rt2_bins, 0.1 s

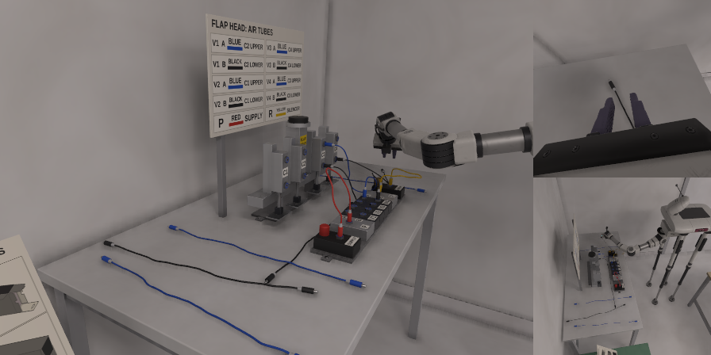R 819 -376 951, 7 -71 -70, -100 -10 0, 28. Base. Camera 469 1195 1300, 50 -82 -28, -85 -52 1

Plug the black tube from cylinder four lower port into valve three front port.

0 134 123 119 128 128 125 190 128 128 128
